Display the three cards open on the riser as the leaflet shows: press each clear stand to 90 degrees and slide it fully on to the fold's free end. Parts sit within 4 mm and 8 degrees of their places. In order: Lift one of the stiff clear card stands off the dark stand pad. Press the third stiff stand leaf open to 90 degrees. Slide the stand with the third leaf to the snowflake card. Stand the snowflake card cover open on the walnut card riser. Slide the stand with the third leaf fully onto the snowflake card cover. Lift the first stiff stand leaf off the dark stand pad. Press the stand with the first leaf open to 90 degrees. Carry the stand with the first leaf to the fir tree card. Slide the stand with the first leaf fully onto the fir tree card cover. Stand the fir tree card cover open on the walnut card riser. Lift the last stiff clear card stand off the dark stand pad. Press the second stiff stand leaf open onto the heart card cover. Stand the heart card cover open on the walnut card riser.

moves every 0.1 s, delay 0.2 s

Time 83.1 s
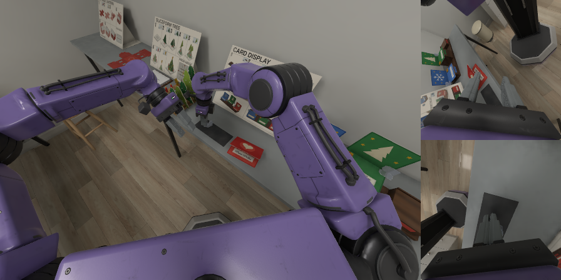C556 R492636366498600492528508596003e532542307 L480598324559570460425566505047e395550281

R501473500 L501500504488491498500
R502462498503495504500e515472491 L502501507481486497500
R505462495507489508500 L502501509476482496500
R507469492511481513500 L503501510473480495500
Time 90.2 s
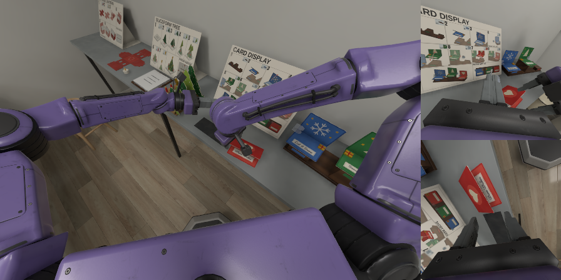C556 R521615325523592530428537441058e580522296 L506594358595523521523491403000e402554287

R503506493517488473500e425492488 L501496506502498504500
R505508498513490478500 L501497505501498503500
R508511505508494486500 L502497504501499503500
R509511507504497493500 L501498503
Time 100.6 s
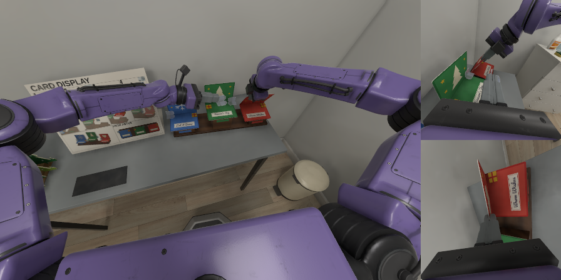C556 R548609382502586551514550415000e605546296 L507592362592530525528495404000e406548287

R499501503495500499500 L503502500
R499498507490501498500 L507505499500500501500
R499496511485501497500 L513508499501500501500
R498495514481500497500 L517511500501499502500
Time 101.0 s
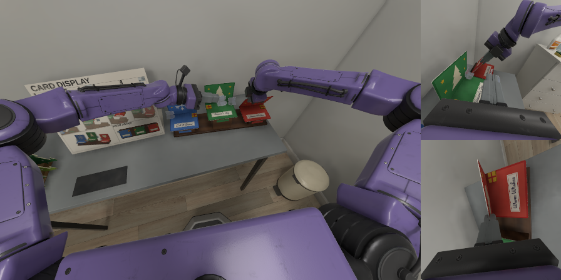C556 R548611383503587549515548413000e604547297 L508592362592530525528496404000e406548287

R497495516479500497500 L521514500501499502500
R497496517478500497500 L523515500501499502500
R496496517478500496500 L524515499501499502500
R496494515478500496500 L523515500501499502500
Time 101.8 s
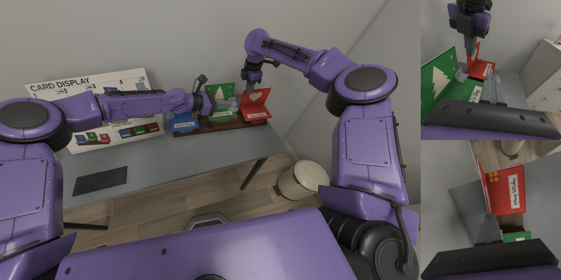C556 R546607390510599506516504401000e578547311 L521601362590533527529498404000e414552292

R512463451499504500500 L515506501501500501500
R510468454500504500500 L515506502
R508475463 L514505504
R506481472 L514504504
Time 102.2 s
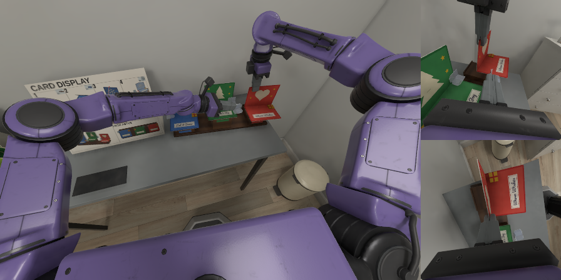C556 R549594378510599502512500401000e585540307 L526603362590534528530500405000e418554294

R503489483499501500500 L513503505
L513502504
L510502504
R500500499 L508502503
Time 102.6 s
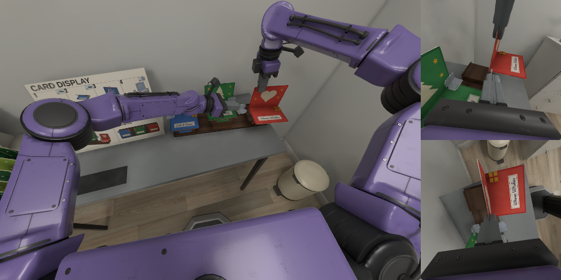C556 R551588369510599501510500401000e593535300 L531604364590534528530500404000e423555295

hold
hold
hold
hold
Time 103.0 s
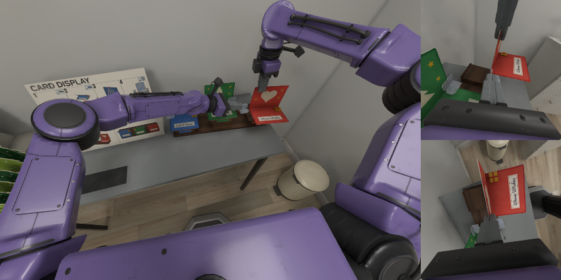C556 R551588369510599501510500401000e593534299 L533605364590534528530500404000e426556296

L505501501500499500500
L508502502
L509503501
L506503501500499500500
L504502501
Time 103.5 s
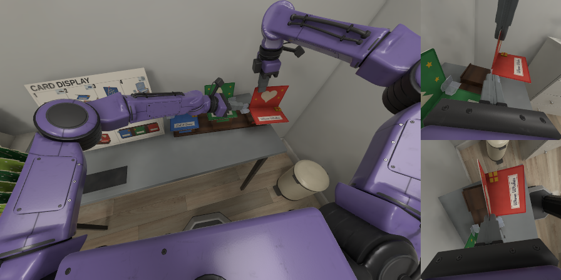C556 R551588369510599501510500401000e593534299 L535605365590534528530500405000e427556296

hold
L502500502
L502501502
L502501503500501500500
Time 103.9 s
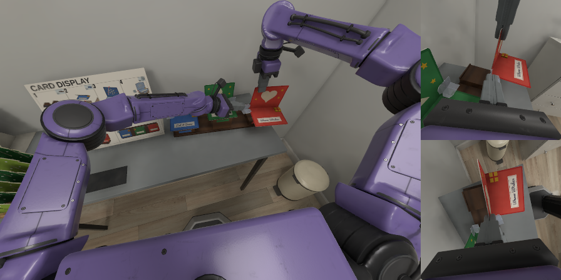C556 R551588369510599501510500401000e593534299 L536606365589534529531500405000e429557297

L501502503500502500500
L501501503500504500500
L502501503500507500500
L503501503500509500500
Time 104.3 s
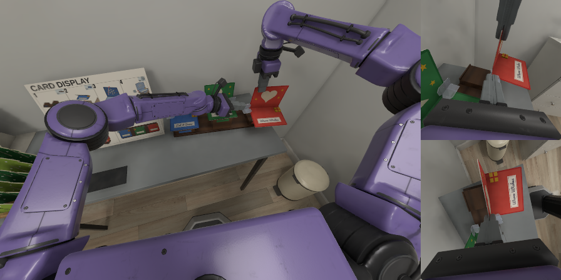C556 R551588369510599501510500401000e593534299 L537606366590534528530500405000e430558297

R500499499 L503501503500510500500
R500499499499500500500 L504500502500510500500
L505500502500509500500
L506500501500507500500
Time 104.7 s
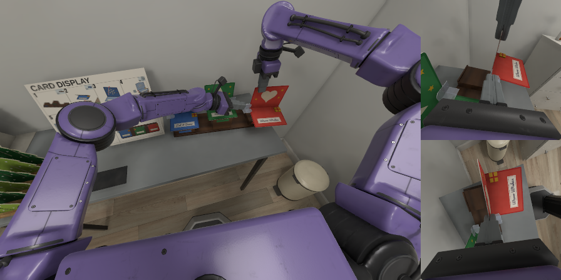C556 R551588369511599502510501400000e593534299 L537607367592534520521500402000e434559298

L507500501500505500500
L508499501
L508499501
L507499501
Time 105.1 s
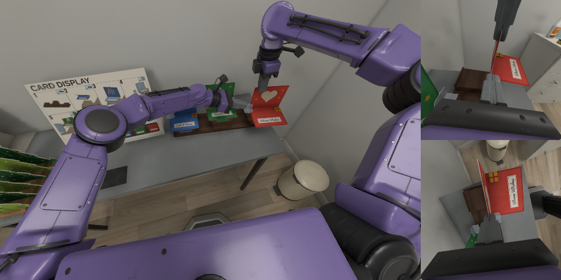C556 R551588369511599501510500400000e593534299 L539606367594533511512500401000e439562298

L505500501
hold
L502500500
hold
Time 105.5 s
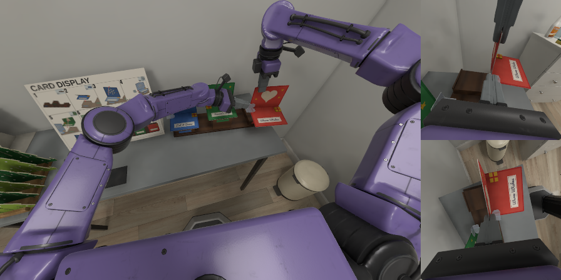C556 R551588369511599501510500400000e593534299 L541606368594534510511500401000e441563298

hold
L501500500500500500512
hold
hold
hold
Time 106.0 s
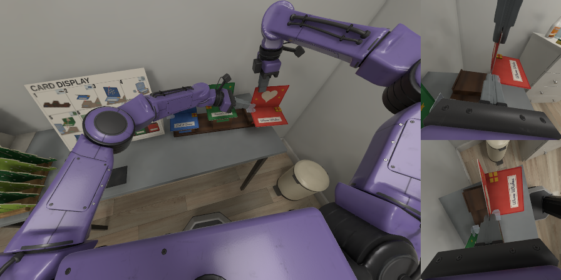C556 R551588369511599501510500400000e593534299 L542606368594533510511500401001e442563298

L498499499
L489495498
L479491497
L473485492
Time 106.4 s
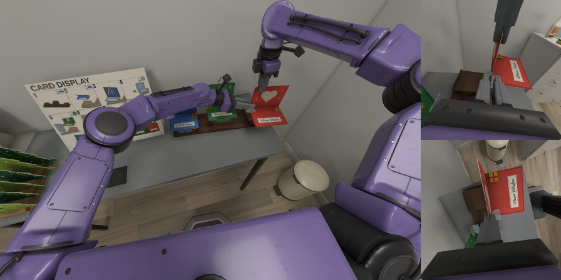C556 R551588369511599501510500400000e593534299 L542606368594534510511500401012e442563298

R499500501 L472482487
R497506509 L478481484
R496512519500499500500e488511514 L485483484
R493521533500498500500 L492489489
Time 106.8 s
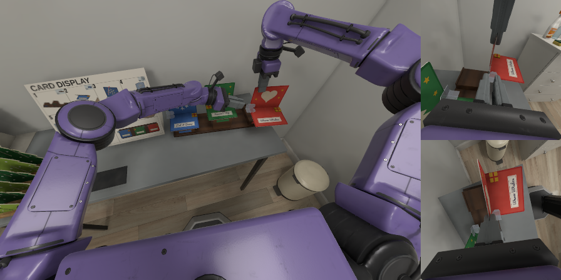C556 R551588369511599501510500400000e593534299 L534602365594533511511500401012e434558297

R492527542501497500500
R491530546501496500500
R491529545501496500500
R492526537
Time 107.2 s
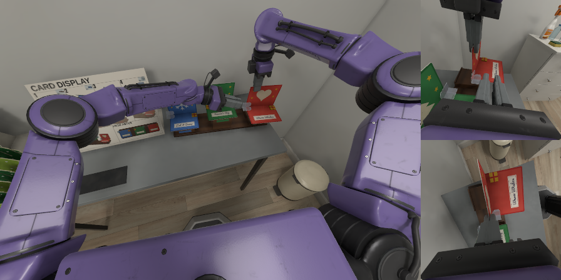C556 R549595379511599501512499401000e586539305 L531598362594534510511500401012e427553296

R494522529501498500500
R496519518
R498516511
R499511505
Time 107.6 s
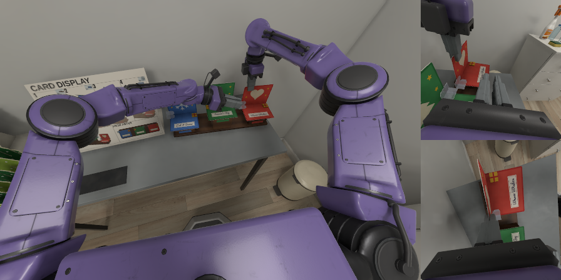C556 R546603391510599501515499401000e574547313 L531598362594534510511500401012e427553296

hold
hold
hold
hold
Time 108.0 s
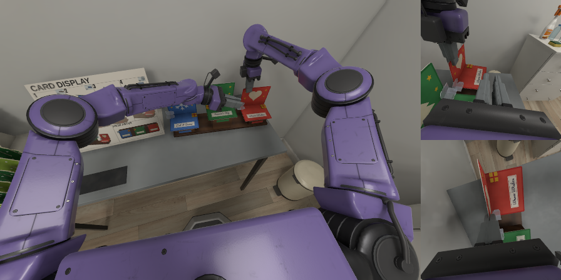C556 R546607393510599501515500401000e571550314 L531598362594534510511500401012e427553296

R500501501500499499500
R499502502
R499503502
R499503501
hold
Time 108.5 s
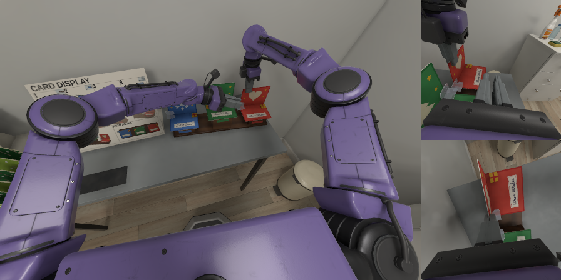C556 R546607393511599502516500401000e571550314 L531598362594534510511500401012e427553296

R500501500500500500524
hold
hold
hold
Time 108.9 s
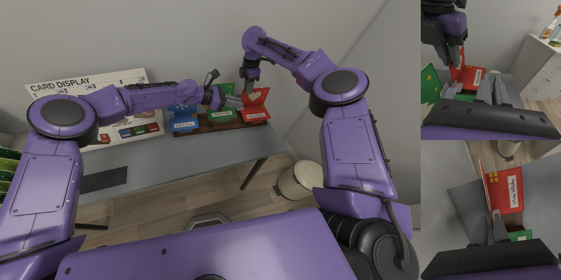C556 R546608394511599502516500401025e570551315 L531598362594534510511500401012e427553296

R500498500 L499498500500500500540
R499488500 L499490499500500500540
R499476498500500500536 L499479497500500500540
R504466491e509486494 L498466495500500500513
R512462482 L497455494
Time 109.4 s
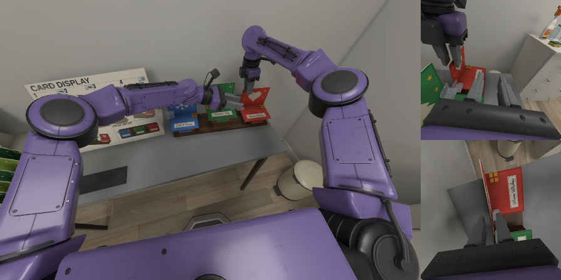C556 R546607394511599501516500401024e570550315 L531598361594534510511500401048e427553295

R525464470 L497449493
R536467461 L498446493
R543470455 L499446492
R545472453 L498447493
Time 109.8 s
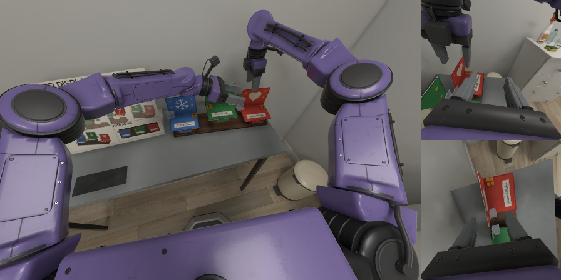C556 R549596389511599502516500401060e576544311 L530585360594534510511500401061e426544292

R543474454e553490463 L498452493
R539476458 L497458495
R531481466 L498467496
R523486475 L499476498
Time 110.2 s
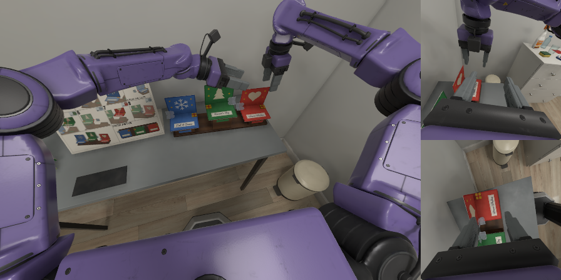C556 R562586375511599503516501401060e595537299 L529568358594534510511500401061e425535288

R514492485 L499486498
hold
R502499497 L499498500
hold
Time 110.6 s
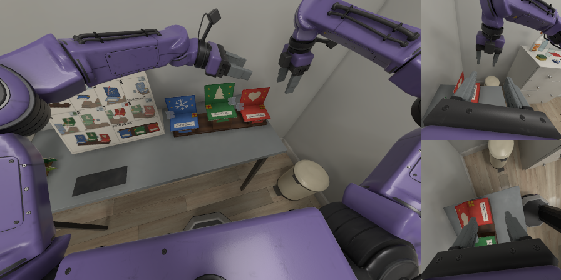C556 R571581366511599502516501401060e605537291 L529559357594534510511500401061e426531286

hold
hold
hold
hold
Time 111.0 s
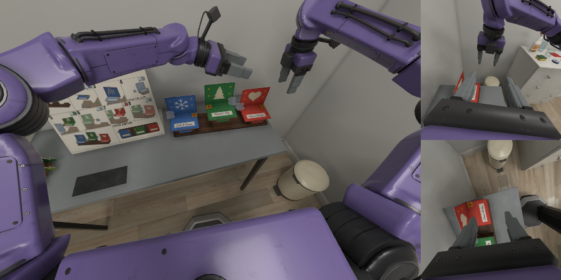C556 R572581365511599502516500401060e605537291 L528558357594534510511500401061e426530285

hold
hold
hold
hold
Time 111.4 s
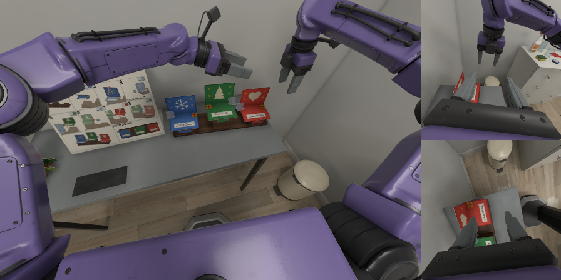C556 R572581365511599501516500401060e605537291 L529558357594534510511500401061e426530285

hold
hold
hold
hold
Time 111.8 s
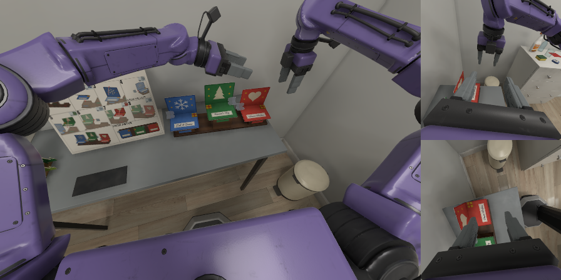C556 R572581365511599501516500401060e605537291 L529558357594534510511500401061e426530285

done
